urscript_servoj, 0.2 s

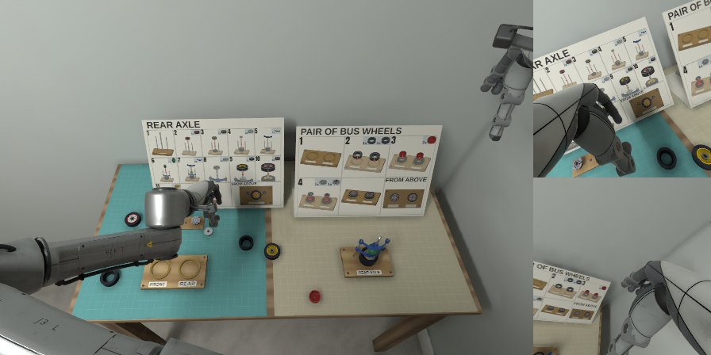R joints 105 35 -57 84 -108 100 -113, 605 47 554, 0 0 -100, 100 0 0, 104, tips 9 -10 133, 25 112 135, 7 113 135, -11 113 131. L joints -42 95 -2 122 20 -23 101, 436 527 163, 10 -28 -95, -92 -40 2, 20, tips 16 -25 122, 17 -76 124, 7 -47 80, -11 -43 72. Torso joints 832. Base. Camera 80 224 908, 55 25 -80, 40 -92 -1
servoj([1.8412, 0.6162, -0.9874, 1.4608, -1.8858, 1.7476, -1.9744]) # right
rq_move(0) # right
set_thumb([0.009, -0.010, 0.133]) # right
set_index([0.025, 0.112, 0.135]) # right
set_middle([0.007, 0.113, 0.135]) # right
set_ring([-0.011, 0.113, 0.131]) # right
servoj([-0.7334, 1.6580, -0.0338, 2.1333, 0.3561, -0.4045, 1.7541]) # left
rq_move(206) # left
set_thumb([0.016, -0.025, 0.122]) # left
set_index([0.017, -0.076, 0.124]) # left
set_middle([0.007, -0.047, 0.080]) # left
set_ring([-0.011, -0.043, 0.072]) # left
set_torso([0.832])
set_base([0.000, 0.000, 0.0000])

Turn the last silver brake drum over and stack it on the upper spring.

servoj([1.8414, 0.6149, -0.9883, 1.4587, -1.8871, 1.7468, -1.9754]) # right
servoj([-0.8189, 1.5747, 0.1099, 2.2103, 0.3560, -0.6621, 1.8998]) # left
rq_move(204) # left
set_index([0.017, -0.077, 0.124]) # left
